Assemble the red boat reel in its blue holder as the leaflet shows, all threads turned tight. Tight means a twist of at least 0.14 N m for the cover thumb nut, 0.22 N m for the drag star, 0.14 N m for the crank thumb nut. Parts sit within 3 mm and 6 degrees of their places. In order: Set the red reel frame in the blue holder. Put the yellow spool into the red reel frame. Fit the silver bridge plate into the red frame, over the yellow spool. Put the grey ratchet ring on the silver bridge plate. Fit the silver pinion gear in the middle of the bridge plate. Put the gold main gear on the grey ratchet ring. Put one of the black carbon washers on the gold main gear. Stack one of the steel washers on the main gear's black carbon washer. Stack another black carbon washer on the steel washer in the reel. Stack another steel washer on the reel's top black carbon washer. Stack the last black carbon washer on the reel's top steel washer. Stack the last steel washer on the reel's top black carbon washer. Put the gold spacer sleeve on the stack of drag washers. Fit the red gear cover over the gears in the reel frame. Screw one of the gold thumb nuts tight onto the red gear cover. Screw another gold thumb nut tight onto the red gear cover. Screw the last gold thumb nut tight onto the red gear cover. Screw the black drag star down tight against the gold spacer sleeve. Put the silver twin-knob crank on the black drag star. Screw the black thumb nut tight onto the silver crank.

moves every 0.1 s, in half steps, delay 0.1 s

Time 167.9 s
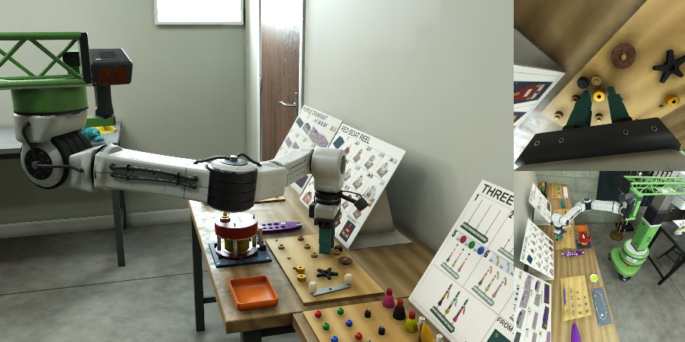C516 R545632543500600500465500406030e487567480

hold
hold
hold
hold
R500498500500500500470
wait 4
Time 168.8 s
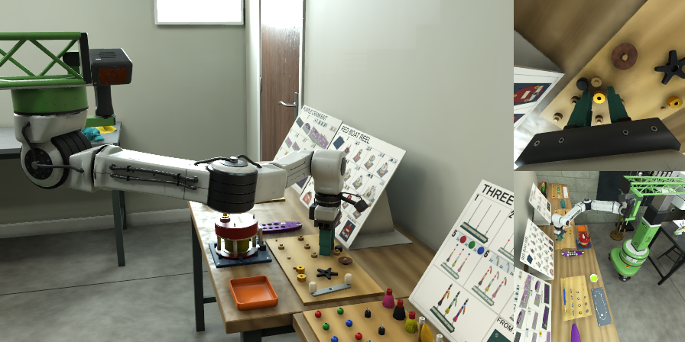C516 R545632543500600500465500406024e487567480

hold
hold
hold
R500488500
R500464500e503476500
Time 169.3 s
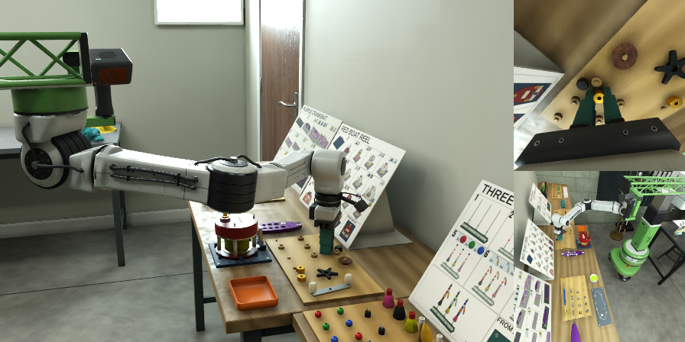C516 R545632543500600500465500406018e487567480

R487438502500490500500e502462491
R468422509500474500500e499450480
R443422512500454500500
R420426519500434500500
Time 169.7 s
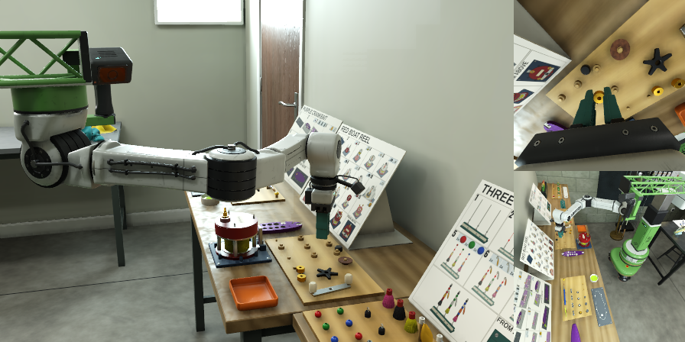C516 R539617545501600500482500402018e487558476

R403440523499420501500
R395452523499414501500e492472473
R389464523499410501500e492476476
R388470525500408503500e495488485
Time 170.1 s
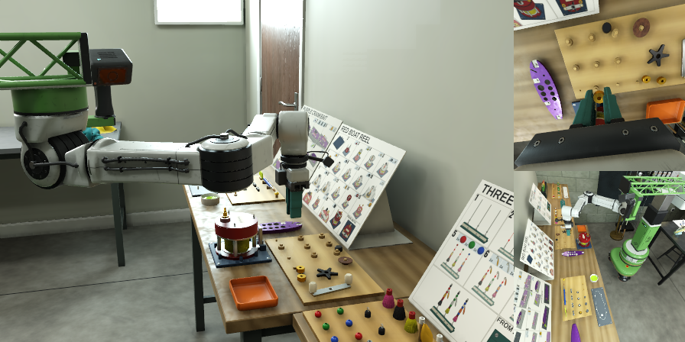C516 R521608549501600500533499405018e486553471

R388476528500406503500e498494493
R387484526500406503500e500494500
R388492525500410500500e502498507
R396498524500414500500e503502511
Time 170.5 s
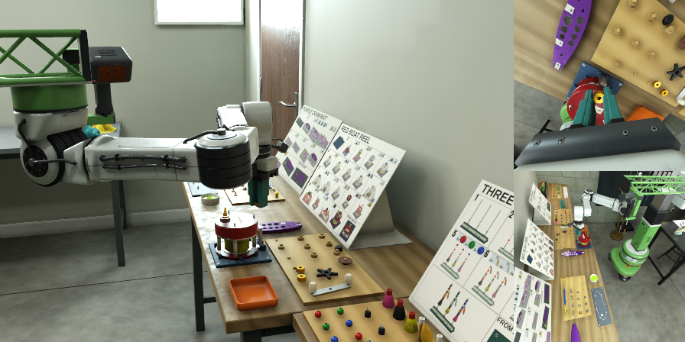C516 R498604554501600500584499446018e485551469

R415504519500428503500
R437510516500448503500
R462512509499470501500
R482514505500486500500
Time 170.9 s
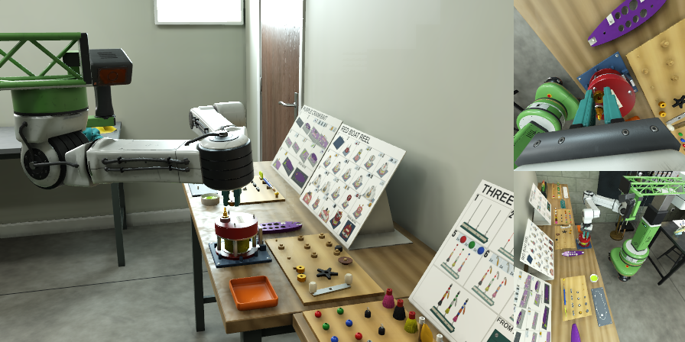C516 R482605557501600500599499488018e486552471

R493512502
hold
hold
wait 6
R500502500
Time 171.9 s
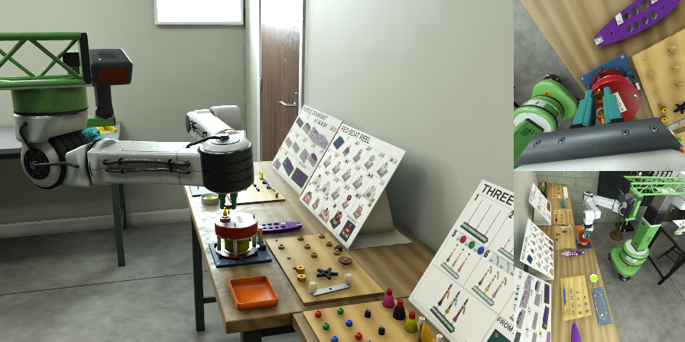C516 R481607558500600500600500492018e486553472

R500504500
R500508500
R500510500
R500510500
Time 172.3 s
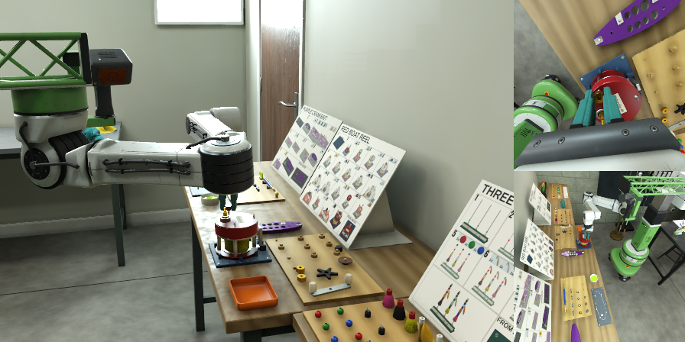C516 R481608558500600500600500492018e486555472

R500510500
R500510500
R499508499
R500500500
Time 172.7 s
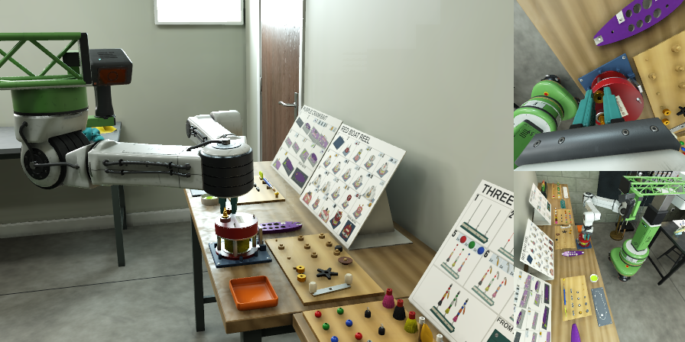C516 R481610558500600500600500492018e486556472

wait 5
R500500500500508500500
R499500499500546500500
R499500499500590500500
R499500499500614500500e500492503
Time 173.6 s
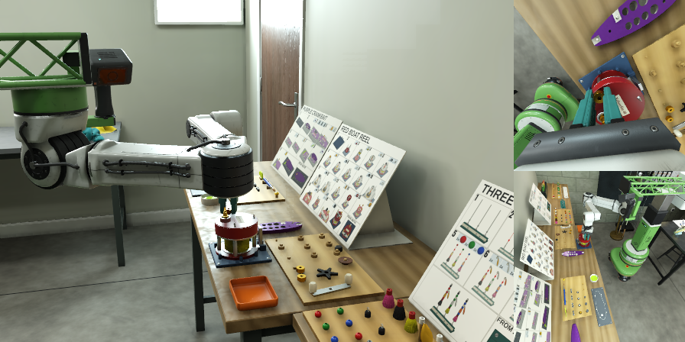C516 R481610558500600500596500470018e486556472

R500500500500618500500
R500500500500618500500
R500500500500618500500e500494503
R500500500500618500500
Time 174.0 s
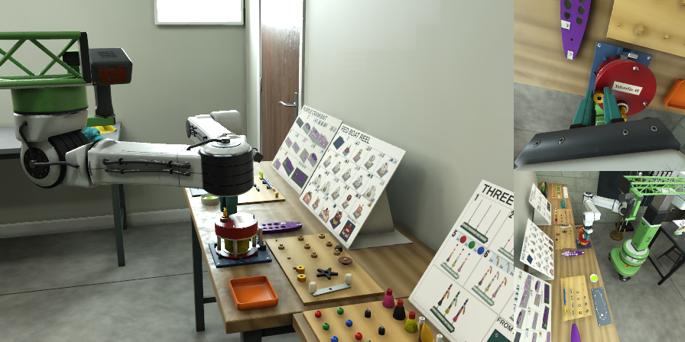C516 R481610558500600500541500409018e486555472

R500500500500618500500e500492500
R500500500500620500500
R500500500500620500500e500492500
R500500500500618500500
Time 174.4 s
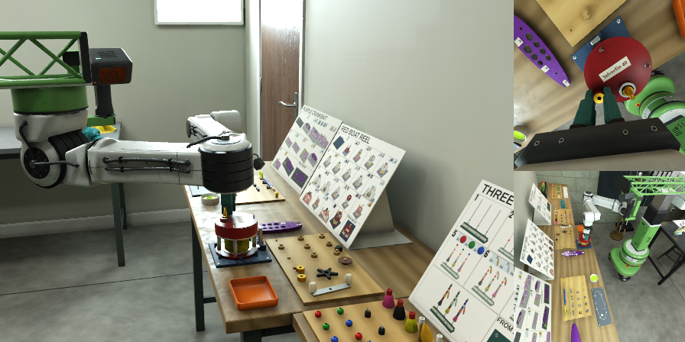C516 R481610558500600500459500409018e486553472

R500500500500618500500e499490501
R500500500500618500500
R500500500501620499500
R500500500501620499500
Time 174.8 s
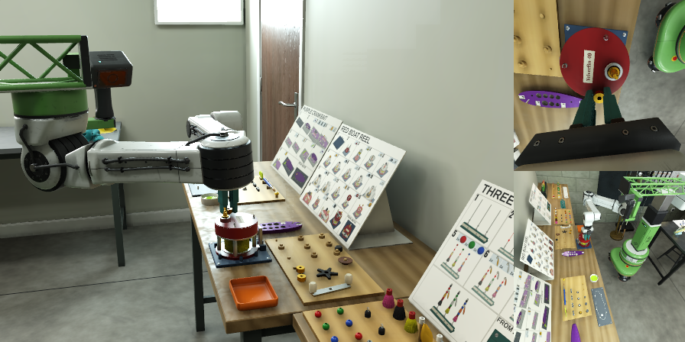C516 R481610558500600500404500470018e486552472

R500500500500618500500e500486503
R500500500500618500500
R500500500500618500500
R500500500500618500500
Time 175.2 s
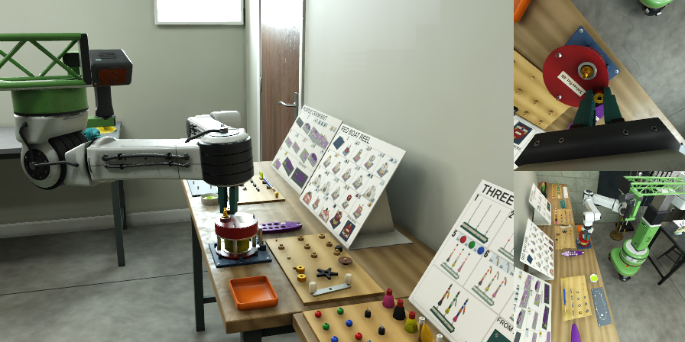C516 R481610558500600500415500552018e486550472

R500500500500618500500e500492500
R500500500500620500500
R500500500500620500500e499484501
R500500500500618500500
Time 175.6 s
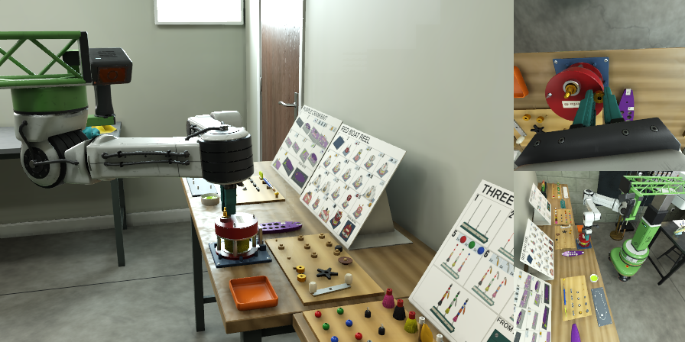C516 R481610558500600500483500599018e486548472

R500500500500618500500
R500500500500618500500
R500500500500612500500e499486501
R500500500500572500500
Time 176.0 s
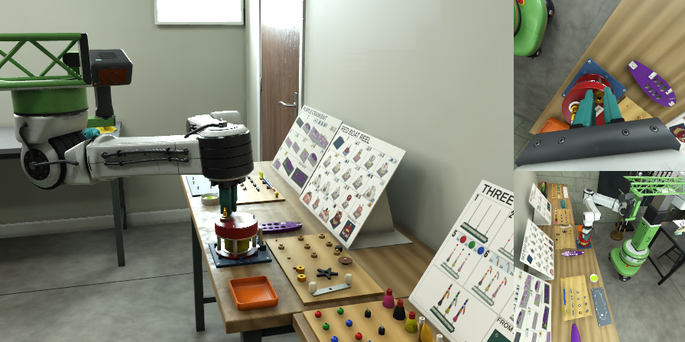C516 R481610558500600500562500578018e485547472

R500500500500528500500
hold
hold
R500500500500500500510
R500500500500496500500
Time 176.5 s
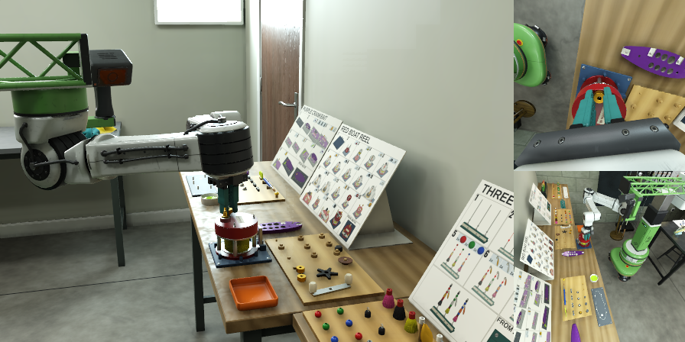C516 R481610558500600500578500563018e485546472

R500500500500494500500
R500500500500484500500
R500500500500448500500
R500498500500408500500
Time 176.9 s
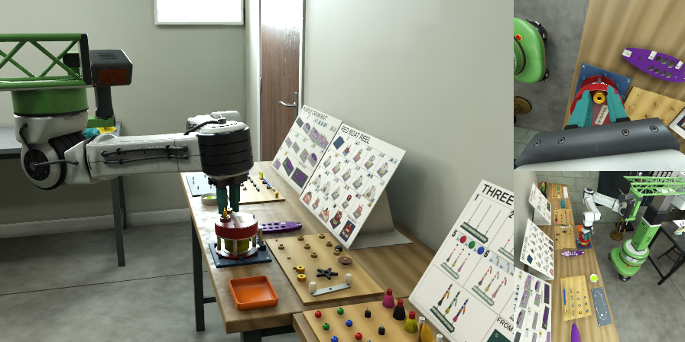C516 R481610558500600500566500575028e485547472

R500498500500388500500e501510499
R500500500500384500500
R499500499500384500500e500504500
R499500499500382500500
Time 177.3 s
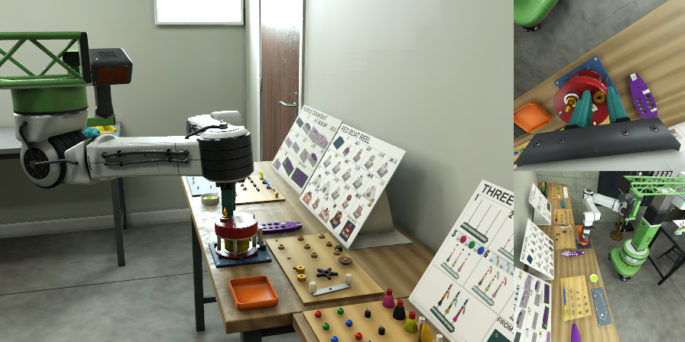C516 R481610558500600500491500600028e486549472

R500498500500382500500
R500500500500384500500e500504500
R499500501500384500500
R499500499499384499500
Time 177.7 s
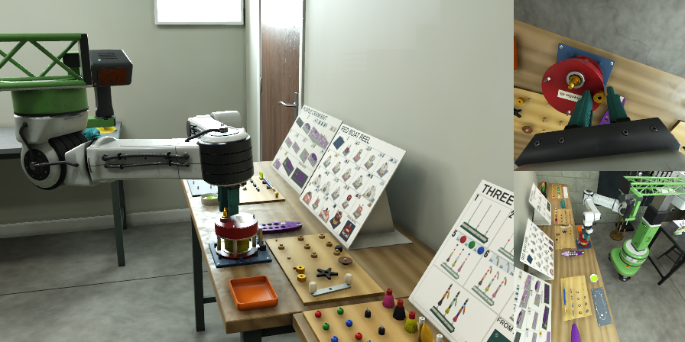C516 R481610558500600500420500560028e486550472

R500500500500382500500
R500500500500382500500e500502500
R500498500500384500500
R500498500499384499500
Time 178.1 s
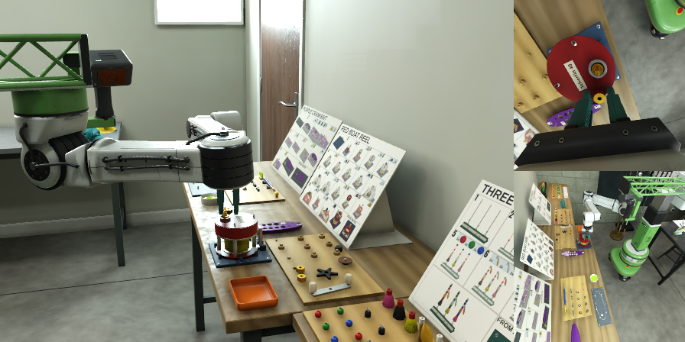C516 R481610558500600500400500490028e486552472

R500500500500384500500e500506500
R499500501500382500500
R500498500500382500500
R500498500500384500500e501506501
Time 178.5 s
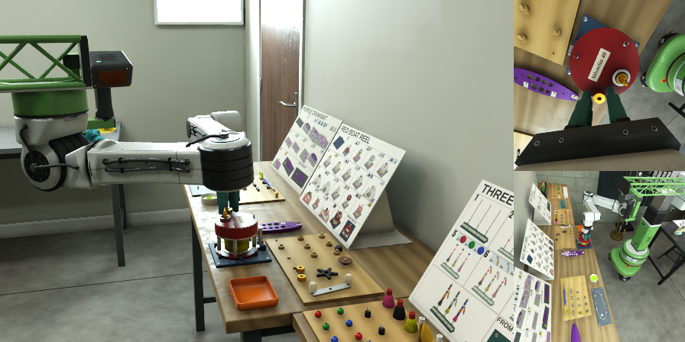C516 R481610558500600500450500414028e486554472

R499500499500384500500
R499500499500384500500
R500502500500382500500e500506503
R501498501500382500500
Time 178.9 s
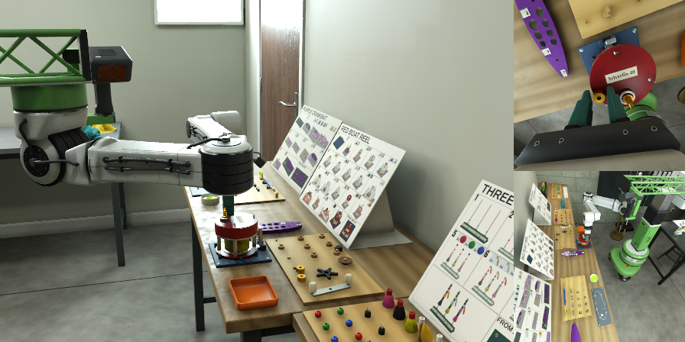C516 R481610558500600500530500405028e486555472

R500498500500384500500
R499500499500384500500e500504503
R499500499500384500500
R500500500500390500500
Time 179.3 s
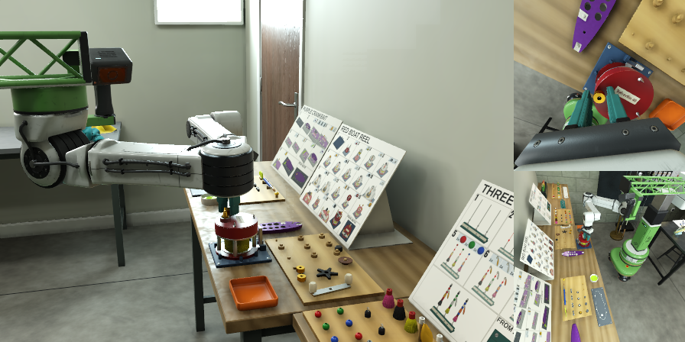C516 R481610558500600500591500459028e486556472

R500498500500430500500e501500501
R500500500500472500500
hold
hold
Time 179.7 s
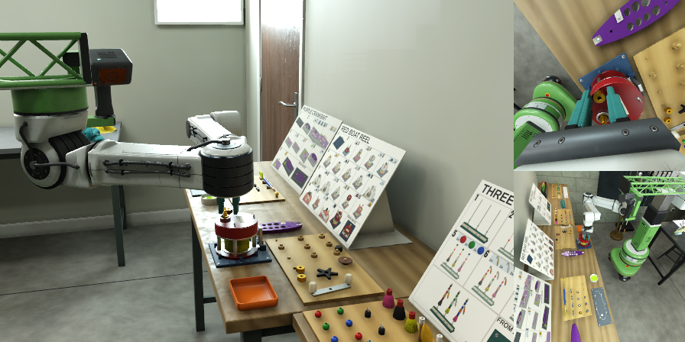C516 R481610558500600500599500489028e486556472

hold
R500498500500500500471
R500498500500502500500
hold
R500500500500504500500
R500500500500506500500
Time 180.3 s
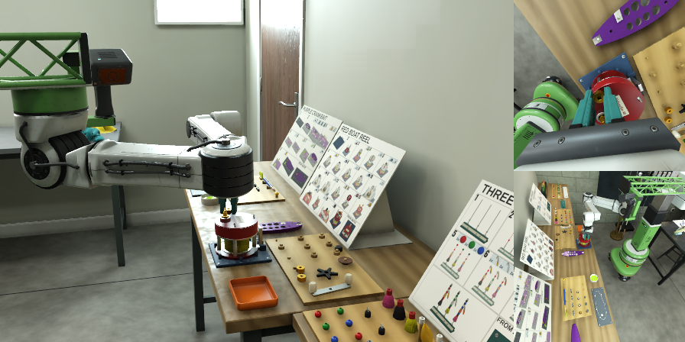C516 R481610558500600500599500488019e486556472

R500500500500516500500
R500500500500552500500
R500500500500590500500e500494503
R500500500500612500500
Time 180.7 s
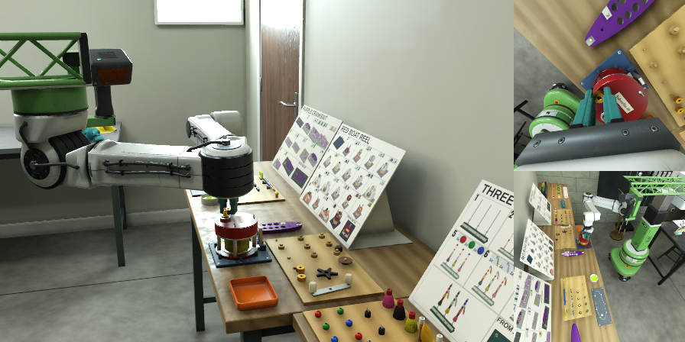C516 R481610558500600500589500454018e486556472

R500500500500616500500
R500500500500618500500e500494503
R500500500500618500500
R500500500501616499500e500492500
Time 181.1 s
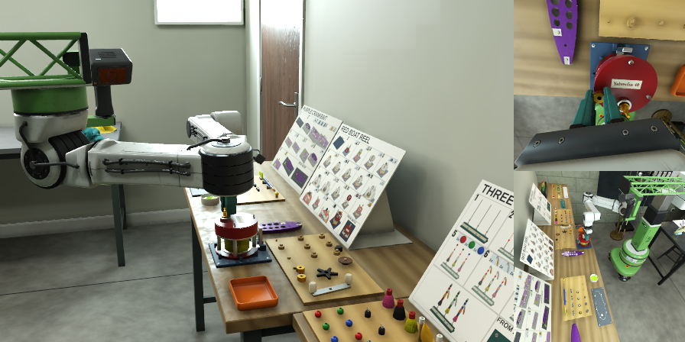C516 R481610558500600500535500406018e486555472

R500500500500616500500
R500500500500618500500e499492501
R500500500500618500500
R500500500500616500500
